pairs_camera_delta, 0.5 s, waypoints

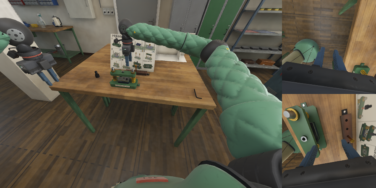R -89 -237 696, 0 73 68, 15 -67 72, 72. L -450 -65 479, 0 73 69, 31 -65 69, 26. Camera 1314, 0 -73 -69

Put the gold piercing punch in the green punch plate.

R: position x=+45 y=-39 z=+76 rotation rx=+0.3 ry=+0.1 rz=-0.1 | L: position x=+0 y=+0 z=+0
